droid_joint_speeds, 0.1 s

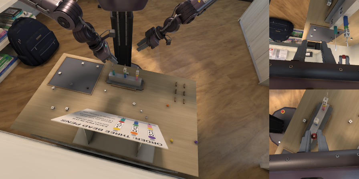R joints 101 54 -116 126 -46 10 -119, 357 -69 277, -8 50 -86, 98 18 1, 14. L joints 101 74 -132 140 -32 9 46, 253 77 269, -12 -70 -71, 99 -17 0, 32. Torso joints 737. Base. Camera 835 -51 786, -49 11 -86, 12 99 5

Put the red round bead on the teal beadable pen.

[-0.04, 0.34, -0.13, 0.17, -0.03, -0.08, -0.26, 1.00, 0.00, -0.01, 0.00, -0.01, 0.00, 0.01, 0.00, 0.71, 0.000, 0.000, 0.000, 0.00]
